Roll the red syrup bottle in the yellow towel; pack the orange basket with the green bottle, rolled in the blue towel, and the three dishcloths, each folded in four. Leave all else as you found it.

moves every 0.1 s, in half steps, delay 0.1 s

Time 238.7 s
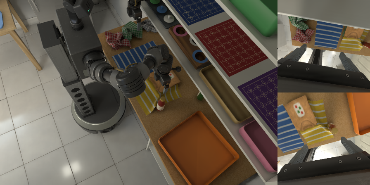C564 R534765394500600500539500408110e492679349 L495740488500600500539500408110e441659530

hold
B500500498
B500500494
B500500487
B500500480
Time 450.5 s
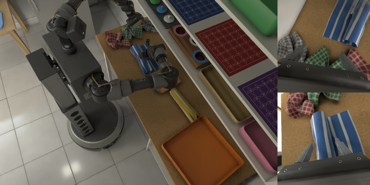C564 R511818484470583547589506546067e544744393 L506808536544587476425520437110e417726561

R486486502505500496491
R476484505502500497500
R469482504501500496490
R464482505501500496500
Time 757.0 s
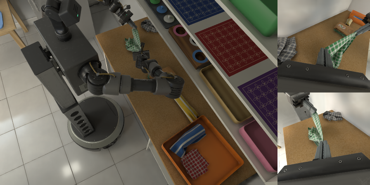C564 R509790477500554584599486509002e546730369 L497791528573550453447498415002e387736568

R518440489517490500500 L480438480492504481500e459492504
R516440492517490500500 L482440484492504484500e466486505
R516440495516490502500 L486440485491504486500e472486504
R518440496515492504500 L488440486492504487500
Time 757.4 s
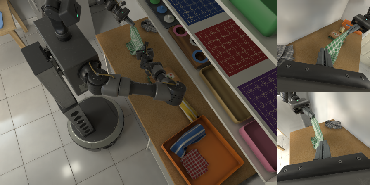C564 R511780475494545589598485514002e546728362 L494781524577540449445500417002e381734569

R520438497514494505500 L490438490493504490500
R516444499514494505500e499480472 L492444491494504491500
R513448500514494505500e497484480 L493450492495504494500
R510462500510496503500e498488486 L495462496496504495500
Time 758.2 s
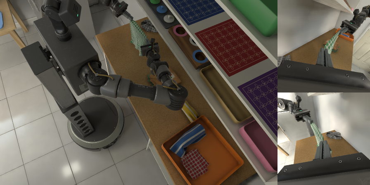C564 R516763475487532594597487518002e546722353 L491764521578528444442500419002e375730569

L500502503
hold
hold
hold
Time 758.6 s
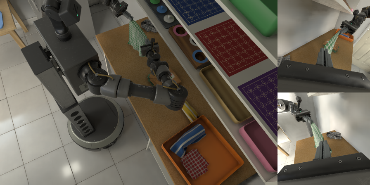C564 R516763475487532594597487518002e546722353 L492764521578528444442500419002e375730569

hold
hold
hold
hold
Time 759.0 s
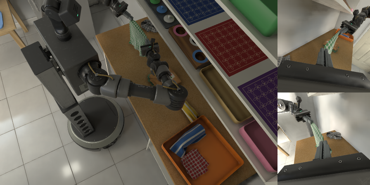C564 R516763475487532594597487518002e546722353 L492764521578528444442500419002e375730569

hold
hold
hold
hold
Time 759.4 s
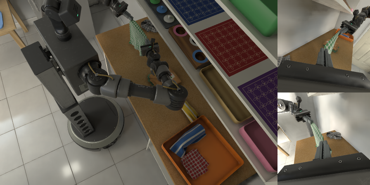C564 R516763475487532594597487518002e546722353 L492764521578528444442500419002e375730569

hold
hold
hold
hold
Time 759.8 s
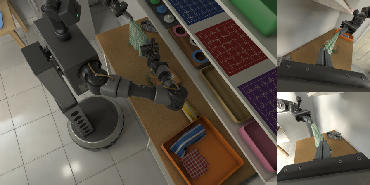C564 R516763475487532594597487518002e546722353 L492764521578528444442500419002e375730569

hold
hold
hold
hold
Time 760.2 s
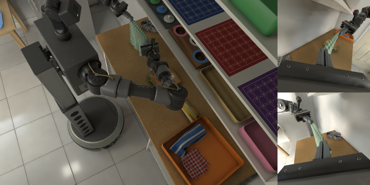C564 R516763475487532594597487518002e546722353 L492764521578528444442500419002e375730569

hold
hold
hold
hold
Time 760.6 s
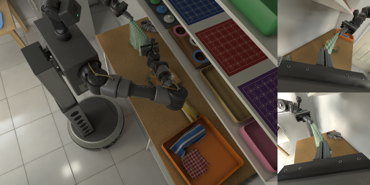C564 R516763475487532594597487518002e546722353 L492764521578528444442500419002e375730569

hold
hold
hold
hold
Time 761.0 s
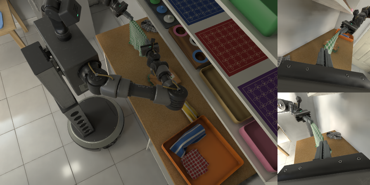C564 R516763475487532594597487518002e546722353 L492764521578528444442500419002e375730569

hold
R501502498500504500500 L502502501502496501500
R503502500500510500500 L503502502500492503500
R504504501502516501500 L504502501499486502500
R505504504502520501500 L506502502498480503500
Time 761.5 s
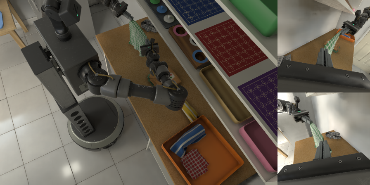C564 R516763475490531594598487514002e546722353 L492764521580529446444499417002e375730569

R505504504503524502500 L506502502498476503500
R506502505503526502500 L508502503498474503500
R508504503503528502500 L509504502498474503500
R508504503503528500500 L509504502498474503500
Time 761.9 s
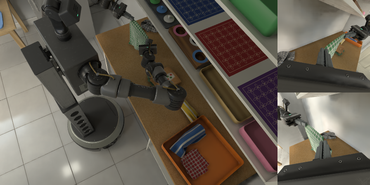C564 R518764476508529595599489495002e545729356 L494765522588529462461496408002e374732569

R506506502502526501500e498534523 L507504500498476503500
R504504501502524501500 L506502499498478503500
R504504501502520501500 L504502501498482503500
R502502501502514501500 L503500500499488502500
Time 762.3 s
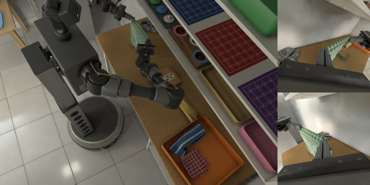C564 R519765476523529593597490479002e545735360 L495765522592531475475494403002e376734569

hold
L500500500500498500500
L500500500
R500500500
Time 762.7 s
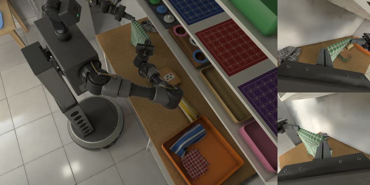C564 R519765477526528592597490476002e544737361 L495765522592531477478494403002e376735569

hold
hold
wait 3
R497508498 L497508498502500501500
R495518496497498498500 L494518495503500502500
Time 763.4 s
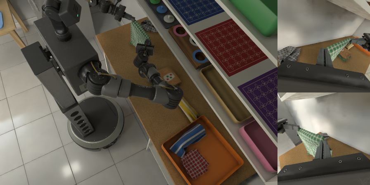C564 R519765477526528592597490476002e544737361 L495765522592531477478494403002e376735569

R489528494494496495500 L489528492506502505500e500500500
R484532491491494496500 L483534490508504506500
R477536488488494496500 L477534488511506508500
R474536485486492495500e504492505 L471536486513506510500
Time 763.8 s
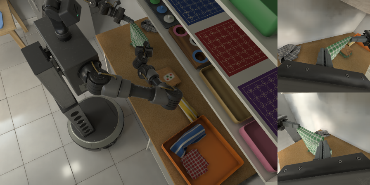C564 R516772475523533591597486480002e543740360 L492772520590536477476498403002e376735568

R469534484485490494500e506484509 L471532486514506511500
R469530484484490495500e506482509 L470532483514506511500
R471530486482490494500e504486511 L472532484514508511500
R472532484482490494500e505484514 L472532484513508510500
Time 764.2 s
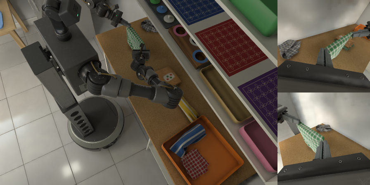C564 R510779472519542589597480489002e544738362 L486779516586545477471506404002e375735568

R474532485485490494500e505484516 L474530485513506510500
R474530485485490494500 L472530487514506511500
R472530487483490492500 L472530484514508511500
R471530486482490494500 L474530485516508509500
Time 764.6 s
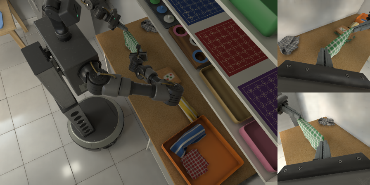C564 R506784469515549586597476496002e545736364 L481784514582552477467512406002e374735568

R472532484484490495500 L474530485516508509500
R472532484484490495500 L472530487514506511500
R474530485485490494500 L472530484513506510500
R472530487483490492500 L472532484513506510500
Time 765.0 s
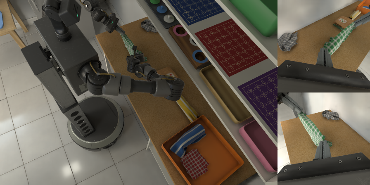C564 R500790466512558581596472506002e546732370 L476790511578559479461519410002e375735568

R472532487483490492500 L471532486514508511500
R471532486482490494500 L472530487514508511500
R470534483484490495500 L471532486514506511500
R469536482484490495500 L469536482514506511500
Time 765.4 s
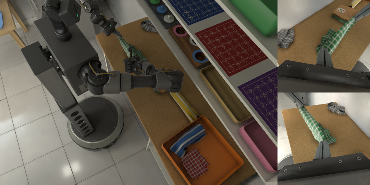C564 R494797463509567574593469517002e546727382 L470797508572567482455525414002e377737568

R467540480485490494500 L467538480513506510500
R464540481485492494500 L464538481513506510500e510514497
R463540480485492494500e485512556 L462540481511506508500e506516495
R463542480486492495500e481516556 L462542481512506507500
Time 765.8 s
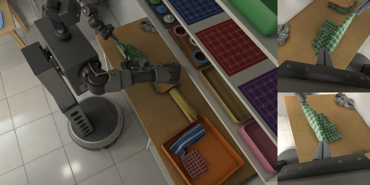C564 R488804460508573568591467525002e544727390 L464804504567573485450529418002e379740567

R463544480486492495500e482524554 L463544480511506508500
R464544481486492495500e479526554 L463542480511506508500
R463542480490494497500e479536542 L463542480510504507500
R464542481494496498500e482542524 L462542481506502505500
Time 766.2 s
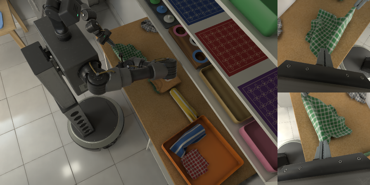C564 R479814456507579561588467533002e539734402 L455814500562578488445532423002e378747565

R464542481494496498500e483554512 L464542481503502502500
R467540480e482560494 L466538482504502501500
R469540482e484580461 L469538484
R474536485e485598424 L472534487
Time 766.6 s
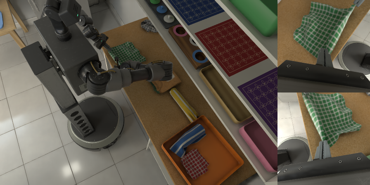C564 R473821452506581559587467536002e537742403 L449821497560579489443533424002e372754562

R480526490e484598408 L480526490
R489518492e481580413 L486518492
R496508495501500498500e488546443 L492510497
Re493520472
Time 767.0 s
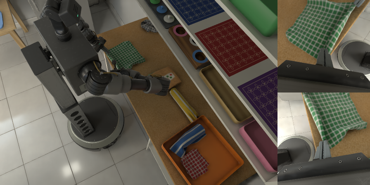C564 R470827450506581559587467536002e533762386 L445826494561579490444534424002e364761558

Re496504492
hold
R500500500
hold
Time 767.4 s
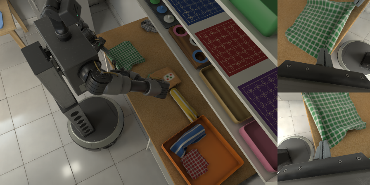C564 R470827450507581559587467536002e533763385 L445826495561579490444533424002e364761558

L500500500
hold
R493498500499498502500 L498500499500502503500
R491498498495498504500 L497500498501504506500
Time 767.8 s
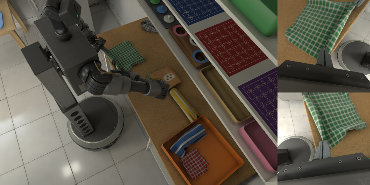C564 R469826450506581559587467536002e533762386 L445826495560579489443533425002e365760558

R490500497489496504500e503402652 L494498495502506511500
R492502494484496505500e482390667 L491498496501508516500
R496504489479496504500e468402646 L486498492500510520500
R497504488476496505500e468424609 L483500490502510524500
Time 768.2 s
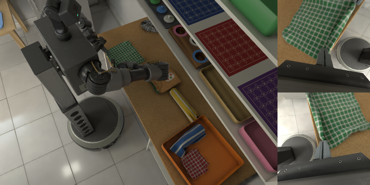C564 R467826450502585552587473541002e531744413 L444826494553584487437528428002e375755562

R491502486475496506500e473454570 L482498487502512527500
R488500486475496506500e482468547 L484500491504514528500
R486500489475494506500e480466540 L482500494506514529500
R483500490475494504500 L479502494507514528500
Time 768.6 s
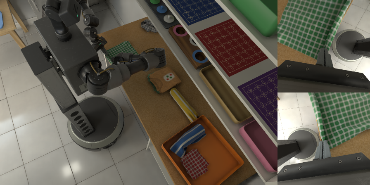C564 R465826448497592540587483546002e528738422 L441826492539591485428519433002e393747564

R483500490476496502500 L478502493508514526500
R483498490474496501500 L479500492508514526500
R483500490476496499500 L480500493508514526500
R483500490477496500500 L485500494508512523500
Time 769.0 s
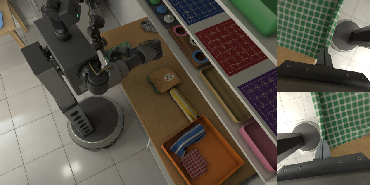C564 R461826446494597524586492551002e523732431 L437826490521597486420509441002e415739560

R487500490482496501500 L486500495507510518500
R490498493487498500500 L488500496505508514500
R494500495490498500500 L491500498503506510500
hold
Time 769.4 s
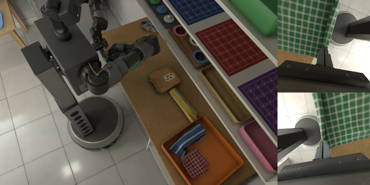C564 R459826445494599513585499553002e518728437 L435826489509599489416502447002e428734554

hold
R501500498500500500500
hold
hold
R502492497500502500500 L502492501500498500500
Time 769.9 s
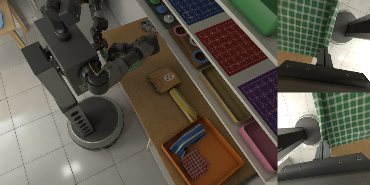C564 R459826445493599512585499553002e518728437 L434826489508599489415501447002e428734554

R503484500503504500500 L503484502498494499500
R508474503504508501500 L506474505498490496500
R511468506504510501500 L508470506498488496500
R517460508504512501500 L513464510498484496500
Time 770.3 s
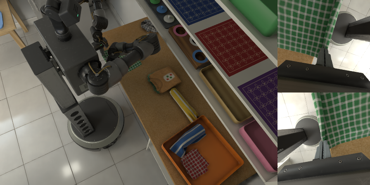C564 R459823445494599514586499551002e518726437 L435823489510599488417501444002e427731555

R518460509507512500500 L517460510496482495500
R522458514507514500500 L519458512496482495500
R524460515509514502500 L522460514496480495500
R526462519508514503500 L525464516496480495500
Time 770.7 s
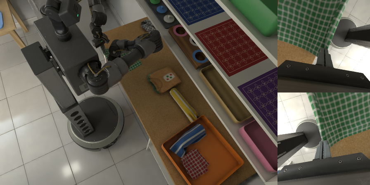C564 R463814448495598519591497542002e522716434 L439814492515598488426503433002e425722558

R528468519508516503500e521462478 L528468516498480493500
R530474520507516500500e517470478 L528474516498482493500
R530478520507514500500e519478474 L528478519496482495500
R529482522507514500500e519486474 L528482519496482495500
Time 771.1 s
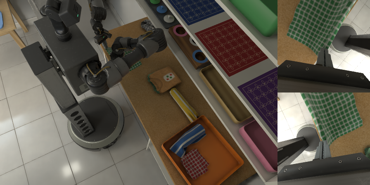C564 R468809451496597524594496533002e525711430 L443809495520597488434504425002e423717559

R530484523509514502500e522488471 L530484520496480495500
R532486524509514502500e520490473 L531486518498480493500
R533488522509514502500e521490468 L532488521498480493500
R533494522509516502500 L530492520496480492500
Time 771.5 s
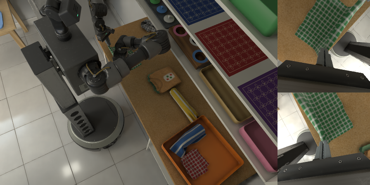C564 R475805456497595530597495523002e530708424 L450805499526596489446505416002e418714562

R530496523509516502500 L530496520495480494500
R530498523506514502500 L528500519496482495500
R532502521506514502500 L528504519496482495500
R532506521509514502500 L528506519498480493500
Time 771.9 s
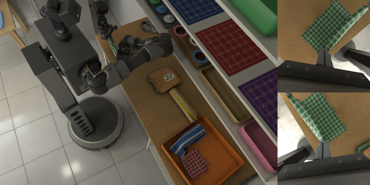C564 R480804460499594535599496513002e532709420 L455805503530595490457504410002e415714563

R530508520509516502500 L528506519498480493500
R529508522509514502500 L528508519498482493500e493506502
R530510520507514500500 L528510519496482495500
R530514520507514500500 L527514518496480495500
